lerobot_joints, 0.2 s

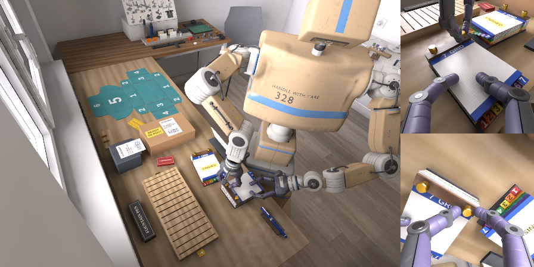R joints 103 20 -128 104 -55 2 -83, 369 -204 57, -1 -1 -100, -26 -97 1, 17, tips 0 -17 146, 0 17 146. L joints 43 18 -74 87 -30 -6 129, 349 -94 45, 10 -87 -49, -99 -11 0, 24, tips 0 21 146, 0 -20 147. Torso joints 430. Base. Camera 926 -235 914, -68 -13 -72, -25 96 7
{"right_j1.pos": 103.1, "right_j2.pos": 19.6, "right_j3.pos": -127.8, "right_j4.pos": 103.8, "right_j5.pos": -55.0, "right_j6.pos": 2.4, "right_j7.pos": -83.4, "right_grip.pos": 14, "right_thumb_x.pos": 0.0, "right_thumb_y.pos": -17.1, "right_thumb_z.pos": 145.8, "right_index_x.pos": 0.0, "right_index_y.pos": 17.0, "right_index_z.pos": 146.4, "left_j1.pos": 42.6, "left_j2.pos": 17.5, "left_j3.pos": -74.3, "left_j4.pos": 86.7, "left_j5.pos": -29.7, "left_j6.pos": -6.1, "left_j7.pos": 129.3, "left_grip.pos": 19, "left_thumb_x.pos": 0.0, "left_thumb_y.pos": 20.7, "left_thumb_z.pos": 146.0, "left_index_x.pos": 0.0, "left_index_y.pos": -19.8, "left_index_z.pos": 146.6, "t1.pos": 429.5, "forward.pos": 0.0, "left.pos": 0.0, "turn_left.pos": 0.0}

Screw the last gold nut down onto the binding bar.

{"right_j1.pos": 103.3, "right_j2.pos": 19.5, "right_j3.pos": -127.9, "right_j4.pos": 104.3, "right_j5.pos": -55.0, "right_j6.pos": 1.8, "right_j7.pos": -111.4, "right_grip.pos": 14, "right_thumb_x.pos": 0.0, "right_thumb_y.pos": -16.7, "right_thumb_z.pos": 145.8, "right_index_x.pos": 0.0, "right_index_y.pos": 16.2, "right_index_z.pos": 146.3, "left_j1.pos": 42.6, "left_j2.pos": 17.4, "left_j3.pos": -74.6, "left_j4.pos": 86.2, "left_j5.pos": -29.8, "left_j6.pos": -6.5, "left_j7.pos": 129.0, "left_grip.pos": 18, "left_thumb_x.pos": 0.0, "left_thumb_y.pos": 21.0, "left_thumb_z.pos": 146.3, "left_index_x.pos": 0.0, "left_index_y.pos": -18.1, "left_index_z.pos": 146.7, "t1.pos": 429.3, "forward.pos": 0.0, "left.pos": 0.0, "turn_left.pos": 0.0}
